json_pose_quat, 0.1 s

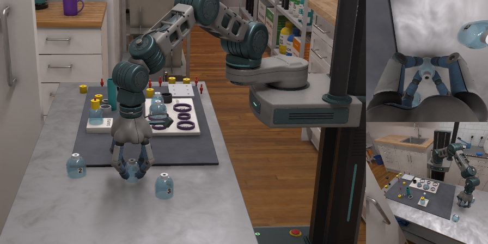R 561 395 30, 0 0 -100, 65 76 0, 32, tips 0 -26 156, 26 0 156, 0 25 156, -25 0 157. Camera 539 1809 743, -7 -92 -38, -100 7 2
{"arm": {"position": [0.561, 0.395, 0.030], "rotation": [0.001, 0.348, 0.938, 0.000], "gripper": 0.032, "thumb": [0.000, -0.026, 0.156], "index": [0.026, 0.000, 0.156], "middle": [0.000, 0.025, 0.156], "ring": [-0.025, 0.000, 0.157]}}

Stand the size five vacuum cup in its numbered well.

{"arm": {"position": [0.559, 0.384, 0.045], "gripper": 0.017, "thumb": [0.000, -0.016, 0.152], "index": [0.009, 0.000, 0.149], "middle": [0.000, 0.009, 0.149], "ring": [-0.008, 0.000, 0.149]}}
